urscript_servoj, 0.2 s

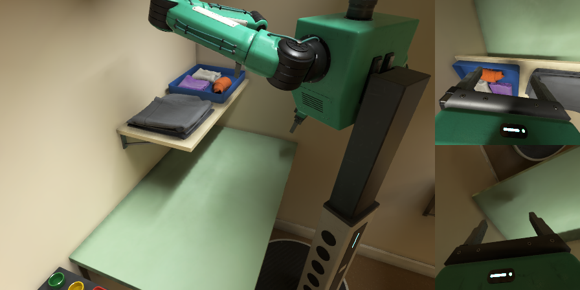R joints -13 35 -23 125 20 -82 17, 372 -240 195, 25 8 -96, -34 94 -1, 96. L joints 108 32 -103 128 81 -75 118, 472 64 534, 31 -8 -95, -32 93 -18, 110. Torso joints 939. Base. Camera -440 859 953, 67 -48 -56, -58 -82 2
servoj([-0.2197, 0.6098, -0.4101, 2.1892, 0.3540, -1.4314, 0.2983]) # right
rq_move(34) # right
servoj([1.8873, 0.5569, -1.7935, 2.2324, 1.4178, -1.3172, 2.0584]) # left
rq_move(0) # left
set_torso([0.939])
set_base([0.000, 0.000, 0.0000])

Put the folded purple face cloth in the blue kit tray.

servoj([-0.2194, 0.6100, -0.4098, 2.1909, 0.3547, -1.4335, 0.2986]) # right
servoj([1.8886, 0.4901, -1.8073, 2.2847, 1.3770, -1.3310, 2.1577]) # left
set_torso([0.938])
set_base([0.000, 0.000, -0.0004])
